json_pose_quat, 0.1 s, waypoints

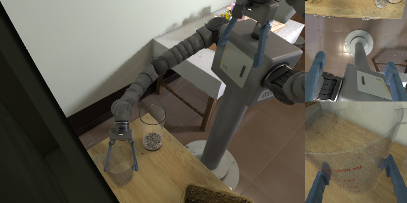R 731 164 42, 32 81 -50, 93 -37 0, 110. L 297 167 500, 0 0 -100, 19 -98 0, 124. Camera 767 577 877, -27 -63 -73, -92 39 0
{"right": {"position": [0.731, 0.164, 0.042], "rotation": [0.282, -0.716, -0.486, -0.413], "gripper": 0.110}, "left": {"position": [0.297, 0.167, 0.500], "rotation": [0.000, -0.996, -0.095, 0.000], "gripper": 0.124}}

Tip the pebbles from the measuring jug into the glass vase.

{"right": {"position": [0.731, 0.164, 0.040], "rotation": [0.281, -0.716, -0.487, -0.414], "gripper": 0.101}, "left": {"position": [0.296, 0.167, 0.500]}}
